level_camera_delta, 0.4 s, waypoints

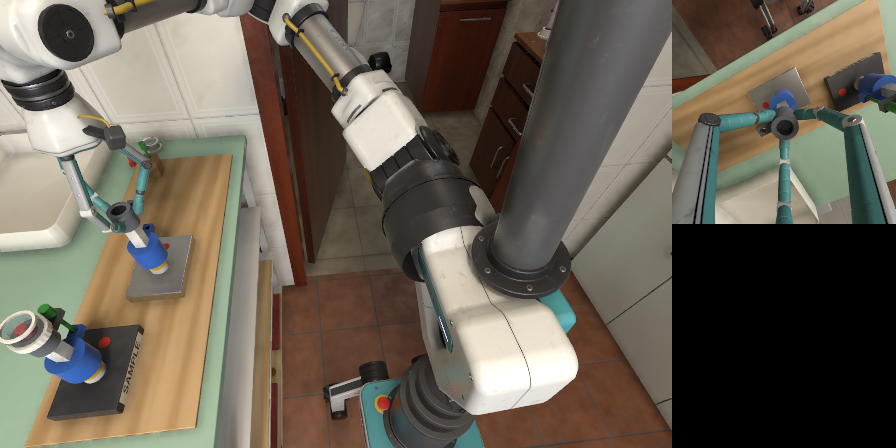R -346 419 371, -3 100 -2, -78 -4 -63, 28, tips 0 -19 197, 18 11 198, -18 11 198. Base. Camera 1458, -1 77 64, 100 1 0

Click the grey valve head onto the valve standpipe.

R500518500500500500516t500535486i452473472m549472473 B500500500
